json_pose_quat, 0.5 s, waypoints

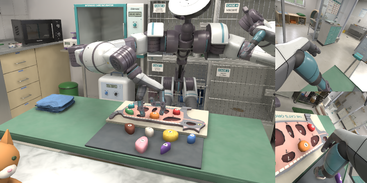R 722 -179 80, 26 6 -96, -25 97 0, 37, tips 21 18 153, 22 97 155, 8 54 91. L 650 251 311, 61 -43 -66, -61 -79 -5, 119, tips 21 13 152, 30 -130 154, 6 -130 154. Camera 1588 -154 473, -94 -9 -33, -10 99 0
{"right": {"position": [0.722, -0.179, 0.080], "rotation": [0.133, -0.127, 0.983, 0.015], "gripper": 0.037, "thumb": [0.021, 0.018, 0.153], "index": [0.022, 0.097, 0.155], "middle": [0.008, 0.054, 0.091]}, "left": {"position": [0.650, 0.251, 0.311], "rotation": [0.111, 0.860, -0.303, 0.396], "gripper": 0.119, "thumb": [0.021, 0.013, 0.152], "index": [0.030, -0.130, 0.154], "middle": [0.006, -0.130, 0.154]}}

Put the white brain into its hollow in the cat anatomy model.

{"right": {"position": [0.788, -0.187, 0.070], "rotation": [0.080, -0.273, 0.958, 0.022], "gripper": 0.038, "index": [0.021, 0.097, 0.155], "middle": [0.008, 0.054, 0.093]}, "left": {"rotation": [0.112, 0.860, -0.303, 0.396]}}
